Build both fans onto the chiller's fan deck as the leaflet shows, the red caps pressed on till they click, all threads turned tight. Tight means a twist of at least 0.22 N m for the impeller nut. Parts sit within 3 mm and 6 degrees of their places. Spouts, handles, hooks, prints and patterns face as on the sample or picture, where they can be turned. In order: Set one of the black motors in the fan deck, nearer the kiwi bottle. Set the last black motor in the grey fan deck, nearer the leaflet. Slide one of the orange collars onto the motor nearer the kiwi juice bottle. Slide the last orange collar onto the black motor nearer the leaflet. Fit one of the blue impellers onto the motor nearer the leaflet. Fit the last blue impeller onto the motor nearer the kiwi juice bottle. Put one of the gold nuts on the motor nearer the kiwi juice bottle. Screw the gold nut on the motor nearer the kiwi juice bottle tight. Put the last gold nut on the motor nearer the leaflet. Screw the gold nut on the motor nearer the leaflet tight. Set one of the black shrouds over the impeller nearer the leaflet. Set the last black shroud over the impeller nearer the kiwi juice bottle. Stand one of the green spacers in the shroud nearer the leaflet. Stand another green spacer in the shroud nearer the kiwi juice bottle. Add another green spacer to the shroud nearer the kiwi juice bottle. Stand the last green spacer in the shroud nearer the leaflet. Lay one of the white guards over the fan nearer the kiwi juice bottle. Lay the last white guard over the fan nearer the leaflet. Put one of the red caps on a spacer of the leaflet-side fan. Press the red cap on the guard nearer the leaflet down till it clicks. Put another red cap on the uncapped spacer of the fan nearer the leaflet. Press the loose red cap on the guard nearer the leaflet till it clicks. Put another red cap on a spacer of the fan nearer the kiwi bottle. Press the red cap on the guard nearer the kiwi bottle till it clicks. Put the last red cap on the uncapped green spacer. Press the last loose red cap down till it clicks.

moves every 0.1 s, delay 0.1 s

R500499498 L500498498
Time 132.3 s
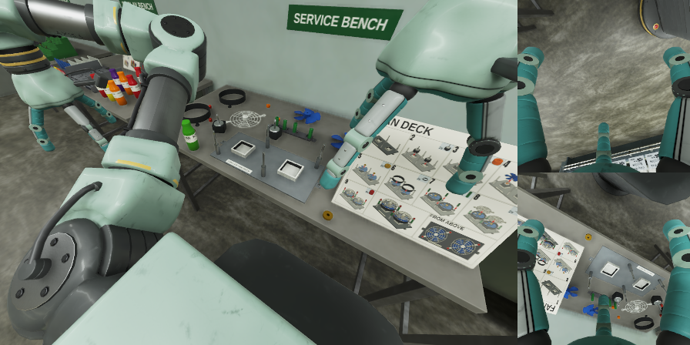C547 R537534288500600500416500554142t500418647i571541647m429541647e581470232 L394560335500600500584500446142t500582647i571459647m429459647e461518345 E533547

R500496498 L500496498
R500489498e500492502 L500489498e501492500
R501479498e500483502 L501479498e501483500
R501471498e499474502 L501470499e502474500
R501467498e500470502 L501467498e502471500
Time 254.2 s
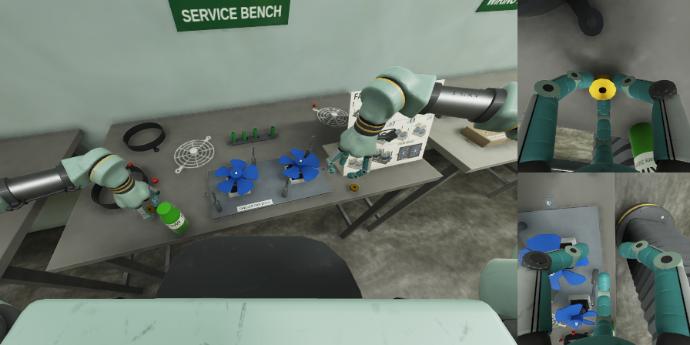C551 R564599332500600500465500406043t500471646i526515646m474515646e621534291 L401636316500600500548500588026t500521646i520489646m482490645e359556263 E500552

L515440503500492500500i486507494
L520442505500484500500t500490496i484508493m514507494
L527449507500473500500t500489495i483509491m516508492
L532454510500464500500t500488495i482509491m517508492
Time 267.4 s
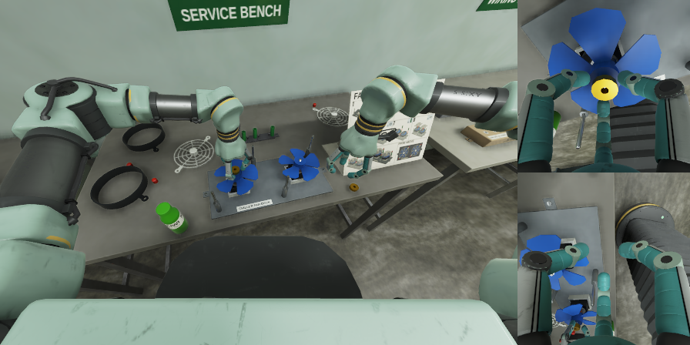C551 R563599331500600500465500406043t500471646i526515646m474515646e621534291 L477614342500600500589500546040t500528647i524486646m476486647e412542317 E500552

L500499498500425501500
L500499499500425501500
L500499499500425501500
L500499499500424500500
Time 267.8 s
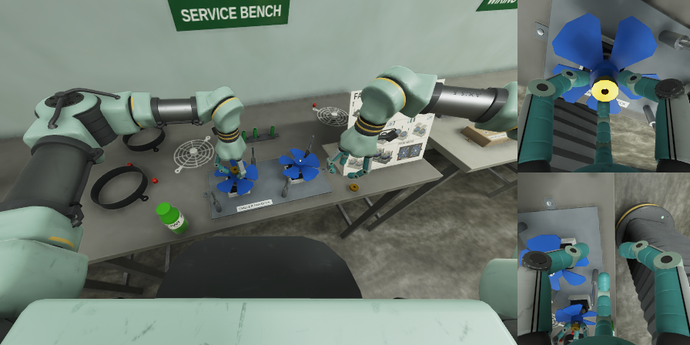C551 R563599331500600500465500406043t500471646i526515646m474515646e621534291 L478614342500600499530501596040t500528647i524486646m476486647e412547317 E500552

L499499498500424500500
L499499498500424500500
L499499498500425500500
L499499499500425501500
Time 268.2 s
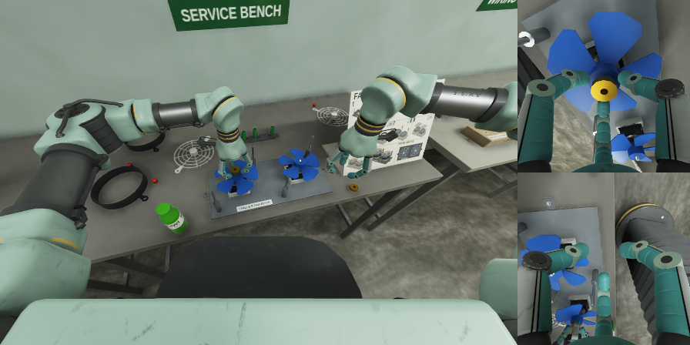C552 R563599331500600500465500406043t500471646i526515646m474515646e621534291 L478614342500600499443501582040t500528647i524486646m476486647e412554316 E500552

L499499499500425501500
L500499499500425501500
L500499499500425500500
L499499499500424500500
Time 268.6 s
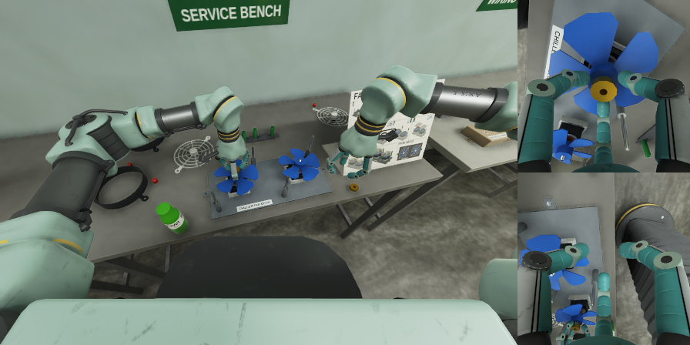C551 R563599331500600500465500406043t500471646i526515646m474515646e621534291 L478614342500600499404500527040t500528647i524486646m476486647e412558316 E500552

L499499498500424500500e504525497
L499499498500427500500t500496500i497502501m504503500
L499499498500441500500t500495500
L499499499500459500500t500495500i496502500m505503500
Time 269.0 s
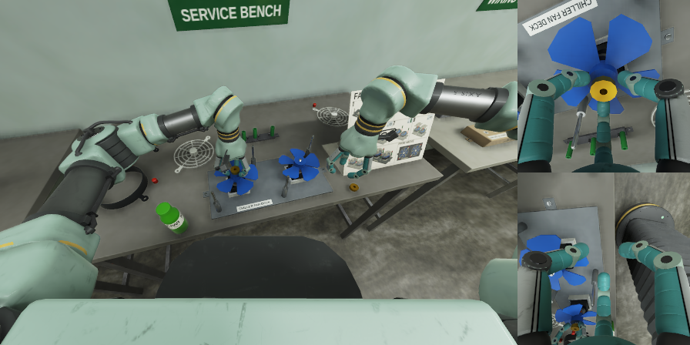C551 R563599331500600500465500406043t500471646i526515646m474515646e621534291 L478614342500600499413500450037t500527647i523487647m477487647e413565315 E500552

L499499499500477500500t500495500i495503500m504502500
Lt500498499i496502498m504502498
Lt500494497i491505496m509505496
Lt500491496i487507494m513508494
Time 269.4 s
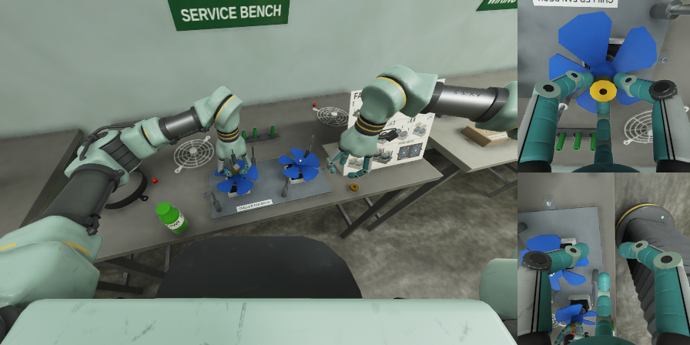C551 R563599331500600500465500406043t500471646i526515646m474515646e621534290 L478614342500600499430500429029t500523646i520489647m481488647e414568315 E500552

Lt500491496i487507494m512508494
hold
L499498498500503500500
L499498498500522500500t500491497
L499498498500545500500
L499498498500563500500
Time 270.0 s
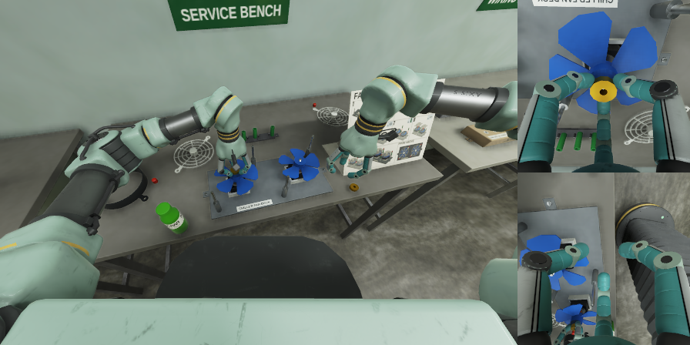C552 R563599331500600500465500406043t500471646i526515646m474515646e621534290 L478614342500600499427500432027t500522646i518489646m481490646e414568315 E500552

L499498498500573500500
L499498498500576499500t500492496i490506495
L500498498500577499500
L500498498500577499500
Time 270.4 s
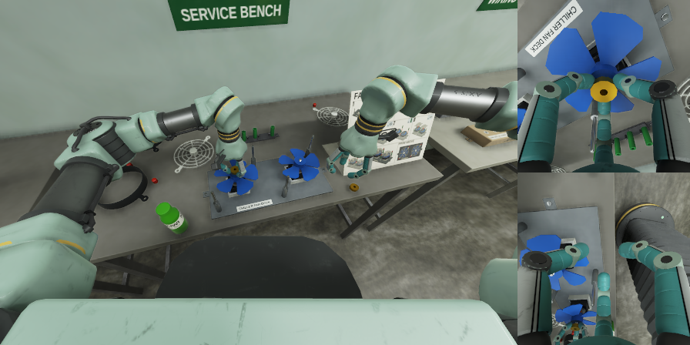C552 R563599331500600500465500406043t500471646i526515646m474515646e621534290 L478614341500600499400500505027t500522646i518489646m481490646e412560316 E500552

L500498498500577499500
L499498498500577499500
L499498498500577499500
L499498498500578499500t500490497i489507495m514505494e500485501
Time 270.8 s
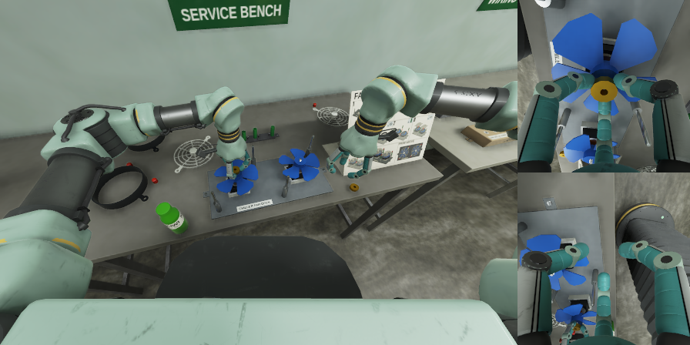C552 R563599331500600500465500406043t500471646i526515646m474515646e621534290 L478614341500600499435501576027t500522646i518489646m481490646e412553316 E500552

L499498498500578500500t500489496i488508494m516506493
L499498498500578500500t500491496i490506495m513505494
L499498497500577500500t500490496i488507494m514507493
L498498498500577499500t500489495i486507493m516508492
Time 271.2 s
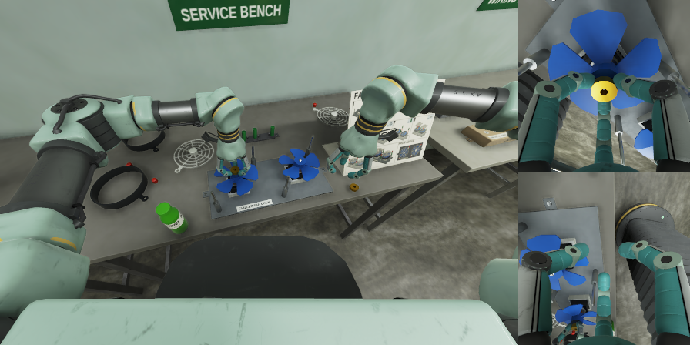C552 R563599331500600500465500406043t500471646i526515646m474515646e621534290 L478614341500600499502501600027t500522646i518490646m481490646e412549317 E500552

L498498498500577499500t500487495i484508492m517509491
L498498498500578499500
L498498498500578499500
L498498498500578499500
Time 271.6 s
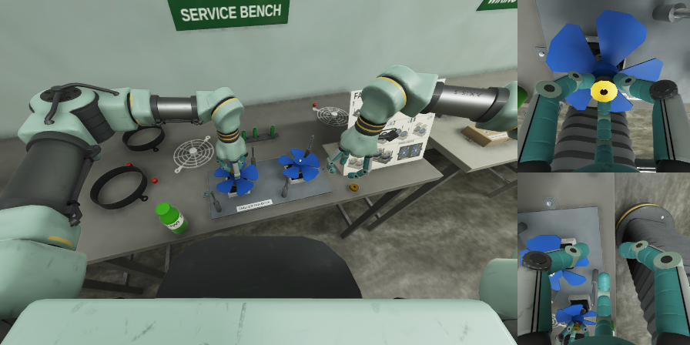C552 R563599331500600500465500406043t500471646i526515646m474515646e621534290 L478614341500600499581500559026t500522646i518490646m482490646e412542317 E500552

L498498498500577500500
L498498499500577500500
L498498499500577500500
L498498499500578499500
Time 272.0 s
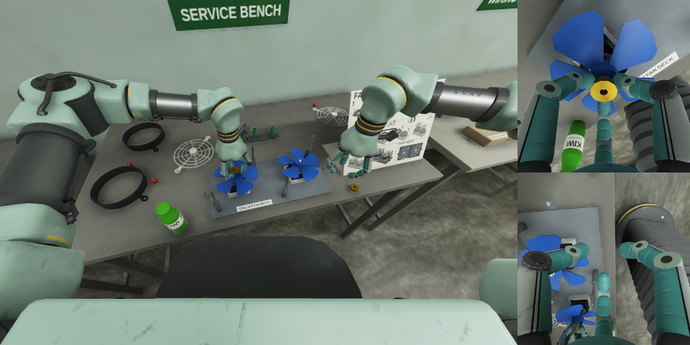C552 R563599331500600500465500406043t500471646i526515646m474515646e621534290 L477614341500600499600500491026t500521646i518490646m482490646e413539317 E500552

L499498499500578499500
L499498499500578499500
L499498500500577500500
L499498500500577500500
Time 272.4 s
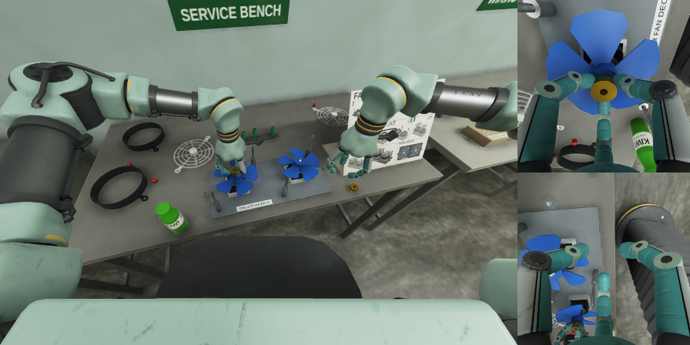C552 R563599331500600500465500406043t500471646i526515646m474515646e621534290 L477614341500600499561499421026t500521646i518490646m482490646e414535317 E500552

L499498500500573500500t500490496i488507494m513507494
Lt500497498i496502498m505502498
L499498499500519499500t500501500i501500500m499500500
L499498499500482500500t500502500i502499500m498499500
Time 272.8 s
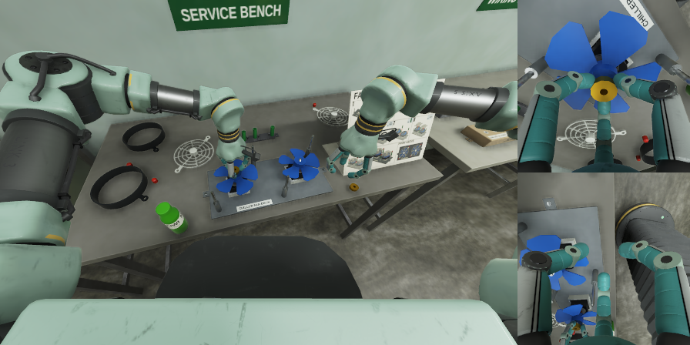C551 R563599331500600500465500406043t500471646i526515646m474515646e621534291 L478614342500600499490499401027t500522646i518490646m481490646e416531317 E500552

L499498499500454500500t500503500i503498500m497498500
L499499499500437500500t500503500i503498500m497498500
L499499499501429500500i503498500
L499499498500426500500i502498500m498498500
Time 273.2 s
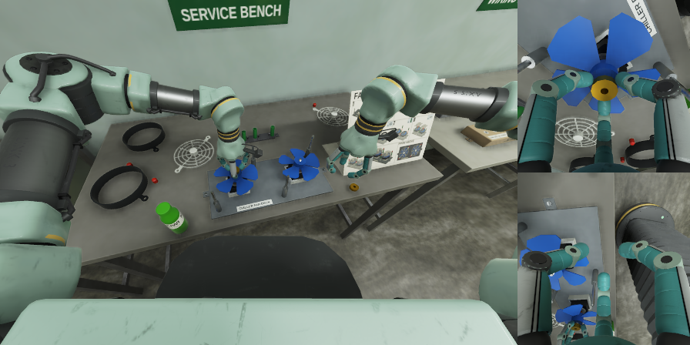C551 R563599331500600500465500406043t500471646i526515646m474515646e621534291 L478614342500600499520499402034t500525646i521488646m478488646e415532317 E500552

L499499498500425501500t500501500i502498500e496517501
L499499498500425500500t500501500m499499500
L499499499500425501500m499499500
L499499499500424501500t500501500
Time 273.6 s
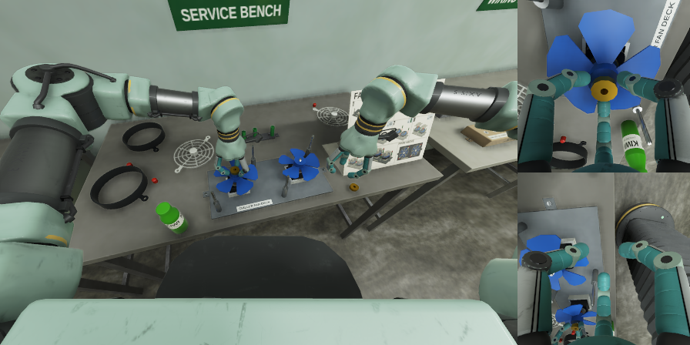C551 R563599331500600500465500406043t500471646i526515646m474515646e621534291 L478614342500600499584499445038t500527646i524486646m476487646e414536317 E500552

L499499499500424501500
L499499498500424500500
L499499499501425500500
L499499498500425500500
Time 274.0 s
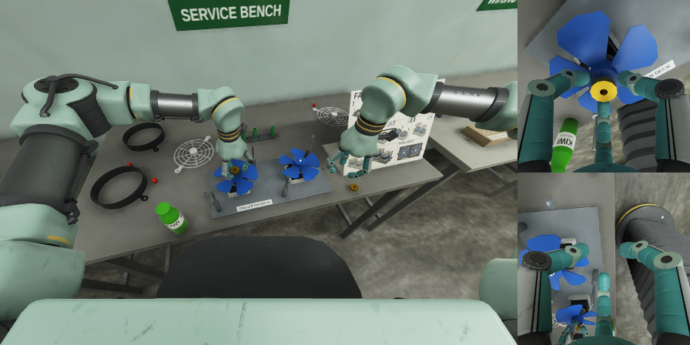C552 R563599331500600500465500406043t500471646i526515646m474515646e621534290 L478614342500600499595500532040t500528646i524486646m476486647e413542317 E500552

L499498499500425501500
L499499499500424501500
L500498499500424501500
L500499498500424500500
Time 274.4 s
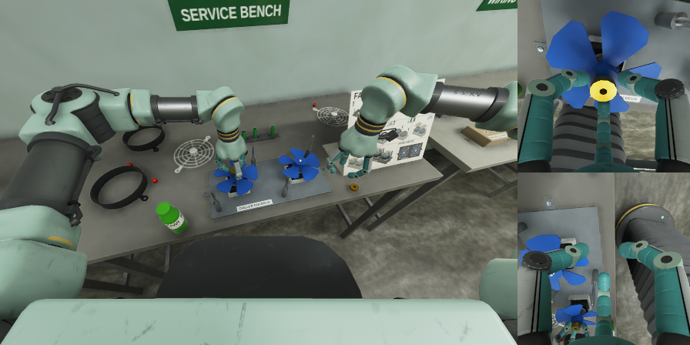C551 R563599331500600500465500406043t500471646i526515646m474515646e621534291 L478614342500600499544501590040t500528646i524486646m476486647e412547317 E500552

L500498498500425500500
L499499498500425500500
L499498499500425501500
L499499499500425501500
